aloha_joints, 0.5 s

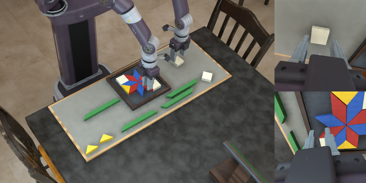R joints -26 57 21 63 -14 36 127, 531 10 68, 12 -10 -99, -99 -1 -12, 24. L joints 8 40 36 81 1 23 -3, 457 246 57, -1 -1 -100, 10 -99 1, 54. Torso joints 735. Base. Camera 1433 -733 1488, -50 38 -78, 58 82 3
[0.145, 0.700, 0.629, 1.421, 0.014, 0.397, -0.053, 0.57, -0.460, 0.994, 0.368, 1.099, -0.241, 0.624, 2.217, 0.25, 0.735, 0.000, 0.000, 0.000]

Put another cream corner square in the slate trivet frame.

[0.149, 0.714, 0.631, 1.412, 0.000, 0.387, -0.045, 0.57, -0.466, 1.012, 0.365, 1.085, -0.241, 0.627, 2.223, 0.25, 0.735, 0.000, 0.000, 0.000]
